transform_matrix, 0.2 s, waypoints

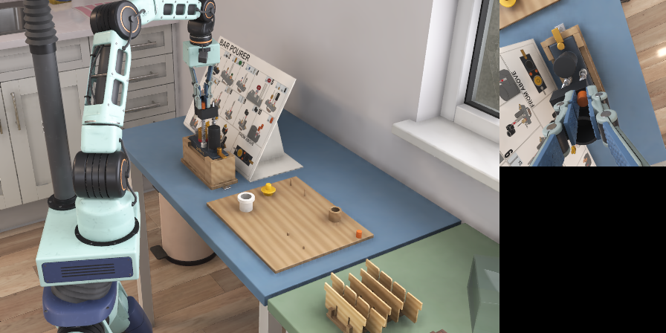R 293 493 241, 0 1 -100, -97 -26 0, 14. Base. Camera 188 -1323 1001, 12 87 -48, 99 -13 1
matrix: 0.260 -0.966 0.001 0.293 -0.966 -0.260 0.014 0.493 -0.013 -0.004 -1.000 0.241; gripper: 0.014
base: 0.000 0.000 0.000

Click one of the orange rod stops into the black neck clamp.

matrix: 0.260 -0.966 -0.002 0.293 -0.966 -0.260 0.007 0.493 -0.008 0.000 -1.000 0.226; gripper: 0.008
